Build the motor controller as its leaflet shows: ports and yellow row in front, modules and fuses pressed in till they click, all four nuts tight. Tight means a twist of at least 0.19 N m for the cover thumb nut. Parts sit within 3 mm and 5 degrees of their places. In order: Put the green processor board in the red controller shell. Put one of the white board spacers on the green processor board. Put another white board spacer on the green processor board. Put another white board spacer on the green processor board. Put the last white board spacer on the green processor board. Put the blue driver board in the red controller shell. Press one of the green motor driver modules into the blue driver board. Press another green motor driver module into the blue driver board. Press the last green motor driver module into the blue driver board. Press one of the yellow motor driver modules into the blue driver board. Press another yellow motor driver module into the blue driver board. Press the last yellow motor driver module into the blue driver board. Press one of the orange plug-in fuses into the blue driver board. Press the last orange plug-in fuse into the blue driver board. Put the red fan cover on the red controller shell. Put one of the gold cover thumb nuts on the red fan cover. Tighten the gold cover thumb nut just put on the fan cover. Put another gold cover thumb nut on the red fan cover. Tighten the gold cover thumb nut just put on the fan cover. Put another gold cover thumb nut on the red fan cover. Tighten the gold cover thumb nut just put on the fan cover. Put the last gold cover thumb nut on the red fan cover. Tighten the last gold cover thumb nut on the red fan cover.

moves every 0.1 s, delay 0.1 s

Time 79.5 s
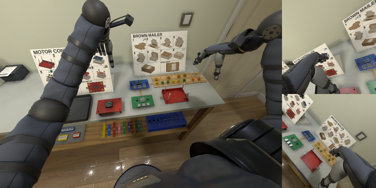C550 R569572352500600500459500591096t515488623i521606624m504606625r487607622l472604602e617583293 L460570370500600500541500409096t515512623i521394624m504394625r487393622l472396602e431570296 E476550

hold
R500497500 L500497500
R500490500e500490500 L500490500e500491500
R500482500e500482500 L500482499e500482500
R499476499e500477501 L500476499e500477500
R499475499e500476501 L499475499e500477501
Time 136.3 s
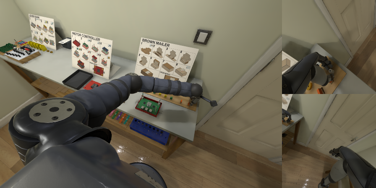C551 R634572226500600500562500578096t515488623i521606624m504606625r487607622l472604602e604583156 L585648358500600500428500430017t515469624i524437625m506437625r490460566l479461560e487587343 E538550

Lt500496500i500506500m500505500
Lt500496500i500506500m500505500
Lt500496500i500506500m500505500
Lt500498500i499506500m500505500
Lt500498499i499502499m500501499
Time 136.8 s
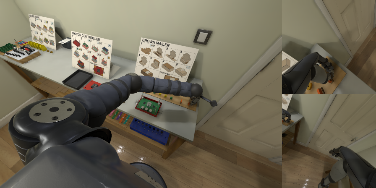C551 R634572226500600500562500578096t515488623i521606624m504606625r487607622l472604602e604583156 L585648358500600500428500430005t515465625i525445626m506445626r490460566l479461560e487587343 E538550

Lt501493497i499503498m500502498r500500499l500500499
Lt501488496i499504498m500503498r500500497l501500497
Lt501487496i499505498m500504498
Lt501489497i498506498r500500497
L500494500i498507497m500505497r500500497l501500497
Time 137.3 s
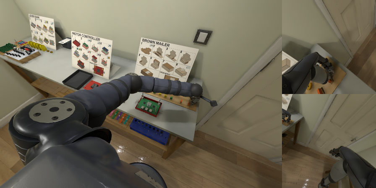C551 R634572226500600500562500578096t515488623i521606624m504606625r487607622l472604602e604583156 L585648358500600500428500430003t515463624i524445626m506445625r490460563l479461557e487587343 E538550

L499483500e498490506
L496470500r500500497e494485510
L490459500m499505498r500500497l500500498e488482513
L481456499e479481515
L470459498500500499500
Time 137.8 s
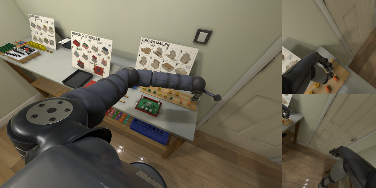C551 R634572226500600500562500578096t515488623i521606624m504606625r487607622l472604602e604583156 L582634358500600500428500430003t515463624i524446625m506445625r491460559l479461554e484581346 E538550

L459469498r500499498l500499498
L452480497501500500500
L448490497
L446497497500500500500m500504498r499499499l500499499
L445500497500500500500e446493502
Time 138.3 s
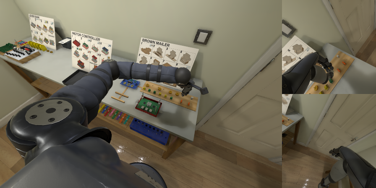C551 R634572226500600500562500578096t515488623i521606624m504606625r487607622l472604602e604583156 L559622357502600502428502430003t515463624i524446625m506445625r491459557l479460552e463576353 E538550

L446500497
L446500496500500499500r500498500l500499500
L446501496
L446501497501500500500
L446500497501500500500
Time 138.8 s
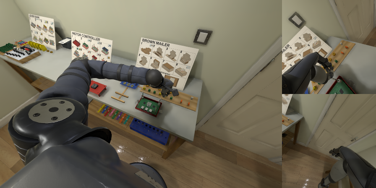C551 R634572226500600500562500578096t515488623i521606624m504606625r487607622l472604602e604583156 L531622355503600503429504430003t515463624i524446625m506445625r490457556l478458551e434572351 E538550

L446500497
L446500497500500500500
L448500496
L450501497501500499500
L459504497
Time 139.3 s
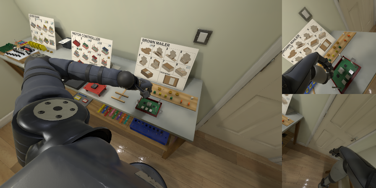C551 R634572226500600500562500578096t515488623i521606624m504606625r487607622l472604602e604583156 L502622353504600504429506430003t515463624i524446625m506445625r490457556l478458551e406561338 E538550

L474509498
L488510500
L496506501
hold
hold
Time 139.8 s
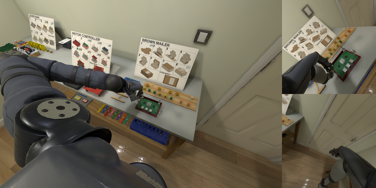C551 R634572226500600500562500578096t515488623i521606624m504606625r487607622l472604602e604583156 L492625352505600505429507430003t515463624i524446625m506445625r490457556l478458551e395554330 E538550

hold
hold
L502501501498500501500
L503502501497500502500
hold
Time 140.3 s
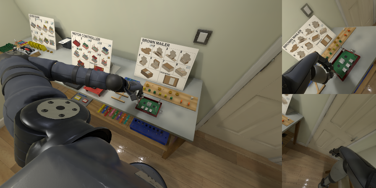C551 R634572226500600500562500578096t515488623i521606624m504606625r487607622l472604602e604583156 L493625353504600503429505430003t515463624i524446625m506445625r490457556l478458551e396554330 E538550

L501500499
hold
hold
L500505501
L500510501499500500500
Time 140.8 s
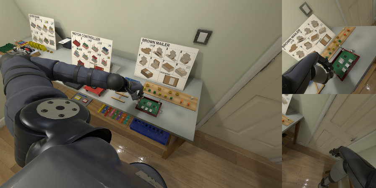C551 R634572226500600500562500578096t515488623i521606624m504606625r487607622l472604602e604583156 L493626352503600502429504430003t515463624i524446625m506445625r490457556l478458551e396555331 E538550

L500512500
L500511500
L500508500
L500505500
L500504500
